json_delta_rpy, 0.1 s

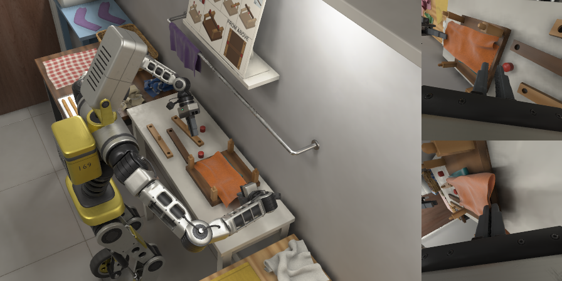R 436 -301 60, 1 75 -66, -1 -66 -75, 2. L 413 34 121, -10 -70 -71, -9 71 -69, 14. Base. Camera -246 -1232 1485, 36 61 -70, 87 -49 1

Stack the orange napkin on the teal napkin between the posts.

{"right": {"position": {"x": 0.5, "y": -5.3, "z": 1.2}, "grip": 0.00}}
